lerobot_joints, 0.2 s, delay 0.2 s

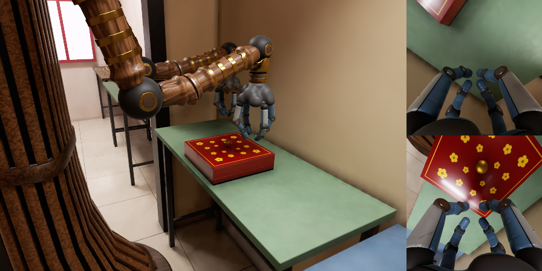R joints -13 11 -3 99 1 -111 15, 594 -98 150, -1 1 -100, 100 1 -1, 40, tips 0 -30 179, 30 0 179, 0 30 179, -30 0 179. L joints -28 19 41 90 -12 -104 -7, 651 279 121, 0 0 -100, -99 -14 0, 22, tips 0 21 179, 20 0 179, 0 -21 179, -20 0 179. Torso joints 582. Camera 164 -877 476, 28 89 -36, 95 -30 0
{"right_j1.pos": -12.7, "right_j2.pos": 11.3, "right_j3.pos": -3.2, "right_j4.pos": 99.2, "right_j5.pos": 1.0, "right_j6.pos": -110.5, "right_j7.pos": 15.5, "right_grip.pos": 21, "right_thumb_x.pos": 0.0, "right_thumb_y.pos": -29.6, "right_thumb_z.pos": 178.9, "right_index_x.pos": 29.5, "right_index_y.pos": -0.5, "right_index_z.pos": 178.6, "right_middle_x.pos": -0.3, "right_middle_y.pos": 30.1, "right_middle_z.pos": 178.7, "right_ring_x.pos": -29.8, "right_ring_y.pos": -0.2, "right_ring_z.pos": 179.1, "left_j1.pos": -27.5, "left_j2.pos": 18.8, "left_j3.pos": 40.6, "left_j4.pos": 89.7, "left_j5.pos": -12.4, "left_j6.pos": -103.8, "left_j7.pos": -6.7, "left_grip.pos": 11, "left_thumb_x.pos": 0.0, "left_thumb_y.pos": 20.6, "left_thumb_z.pos": 179.0, "left_index_x.pos": 20.0, "left_index_y.pos": 0.4, "left_index_z.pos": 178.7, "left_middle_x.pos": -0.2, "left_middle_y.pos": -20.8, "left_middle_z.pos": 178.6, "left_ring_x.pos": -19.9, "left_ring_y.pos": 0.4, "left_ring_z.pos": 178.6, "t1.pos": 581.5}

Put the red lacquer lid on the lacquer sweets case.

{"right_j1.pos": -12.4, "right_j2.pos": 11.5, "right_j3.pos": -3.1, "right_j4.pos": 99.0, "right_j5.pos": 0.7, "right_j6.pos": -110.3, "right_j7.pos": 15.1, "right_grip.pos": 21, "right_thumb_x.pos": 0.0, "right_thumb_y.pos": -29.6, "right_thumb_z.pos": 179.1, "right_index_x.pos": 29.6, "right_index_y.pos": -0.5, "right_index_z.pos": 178.6, "right_middle_x.pos": -0.3, "right_middle_y.pos": 30.2, "right_middle_z.pos": 178.7, "right_ring_x.pos": -29.9, "right_ring_y.pos": -0.2, "right_ring_z.pos": 178.5, "left_j1.pos": -27.5, "left_j2.pos": 18.8, "left_j3.pos": 40.6, "left_j4.pos": 89.7, "left_j5.pos": -12.4, "left_j6.pos": -103.8, "left_j7.pos": -6.7, "left_grip.pos": 11, "left_thumb_x.pos": 0.0, "left_thumb_y.pos": 20.6, "left_thumb_z.pos": 179.0, "left_index_x.pos": 19.6, "left_index_y.pos": 0.4, "left_index_z.pos": 178.1, "left_middle_x.pos": -0.2, "left_middle_y.pos": -20.9, "left_middle_z.pos": 178.6, "left_ring_x.pos": -19.9, "left_ring_y.pos": 0.4, "left_ring_z.pos": 178.6, "t1.pos": 581.5}
